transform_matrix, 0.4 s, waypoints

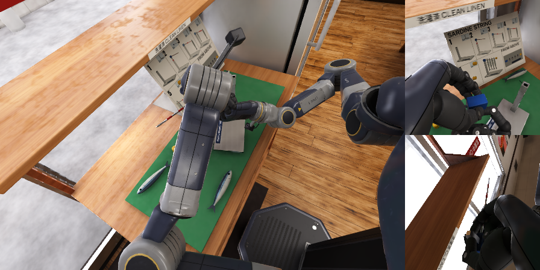R 493 -124 296, 87 -16 46, 11 99 13, 0, tips 18 34 106, 19 55 109, 7 45 63, -10 43 56, -22 42 51. L 487 -124 322, -8 -56 -82, -97 22 -5, 12, tips 15 -32 124, 24 -59 125, 6 -59 125, -10 -40 60, -21 -39 54. Base. Camera 262 223 695, 36 -43 -83, -85 -51 -10
right matrix: 0.476 0.108 0.873 0.493 0.065 0.985 -0.158 -0.124 -0.877 0.131 0.462 0.296; gripper: 0.000; thumb: 0.018 0.034 0.106; index: 0.019 0.055 0.109; middle: 0.007 0.045 0.063; ring: -0.010 0.043 0.056; little: -0.022 0.042 0.051
left matrix: -0.214 -0.973 -0.082 0.487 -0.797 0.223 -0.561 -0.124 0.564 -0.055 -0.824 0.322; gripper: 0.012; thumb: 0.015 -0.032 0.124; index: 0.024 -0.059 0.125; middle: 0.006 -0.059 0.125; ring: -0.010 -0.040 0.060; little: -0.021 -0.039 0.054
base: 0.000 0.000 0.000

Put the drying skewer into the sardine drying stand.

right gripper: 0.008; thumb: 0.018 0.028 0.107; index: 0.018 0.060 0.109
left matrix: -0.215 -0.973 -0.082 0.487 -0.797 0.223 -0.561 -0.124 0.564 -0.055 -0.824 0.322; gripper: 0.000; thumb: 0.019 -0.061 0.111; index: 0.021 -0.045 0.119; middle: 0.005 -0.044 0.118; ring: -0.010 -0.041 0.058; little: -0.021 -0.040 0.052
